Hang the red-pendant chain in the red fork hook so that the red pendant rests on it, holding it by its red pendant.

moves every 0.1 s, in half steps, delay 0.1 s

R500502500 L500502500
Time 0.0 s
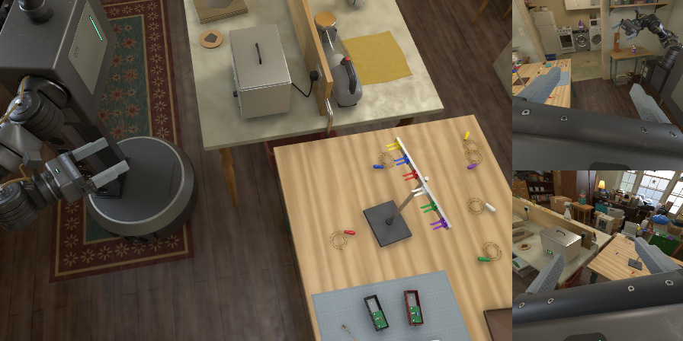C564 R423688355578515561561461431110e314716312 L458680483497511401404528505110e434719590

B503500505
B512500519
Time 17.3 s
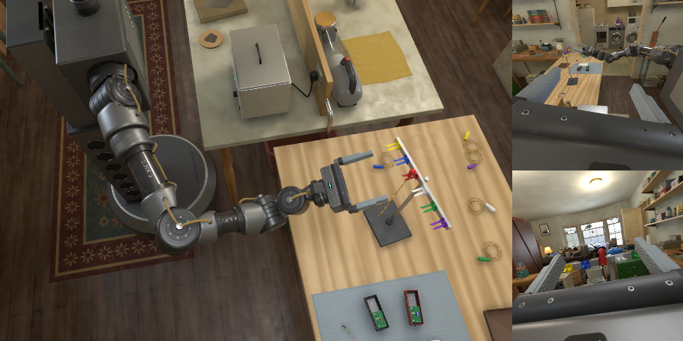C564 R571720355592465516516498401110e448731324 L475680520528511405407528476110e419719615

hold
hold
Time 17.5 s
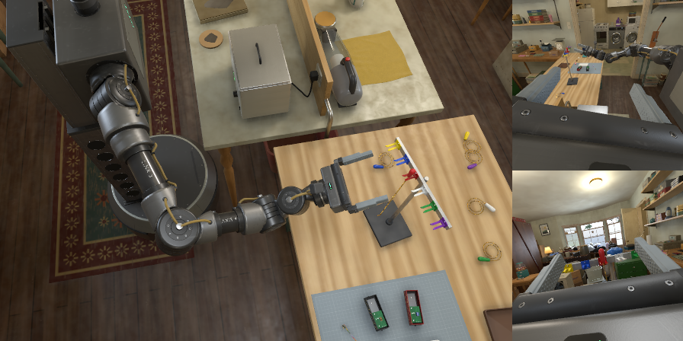C564 R571720355592465516516498401110e448731324 L475680520528511405407528476110e419719615

done
